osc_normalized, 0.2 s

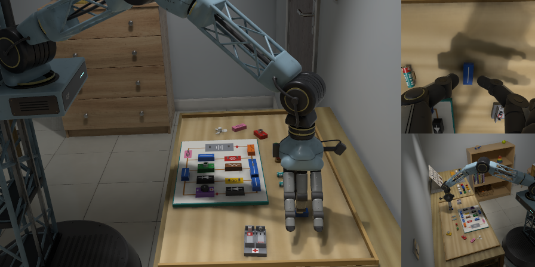R 802 -429 57, 0 0 -100, -11 -99 0, 33, tips 0 -29 176, 30 125 157, 0 27 178, -30 125 157. Base. Camera 578 -1379 708, -1 90 -43, 100 -2 -6

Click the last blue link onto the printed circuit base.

[0.002, 0.000, -0.038, 0.000, 0.000, 0.000, 0.68, 0.000, 0.037, -0.004, 0.000, 0.000, 0.000, 0.000, -0.035, 0.001, 0.000, 0.000, 0.000, 0.000, 0.000, 0.000]
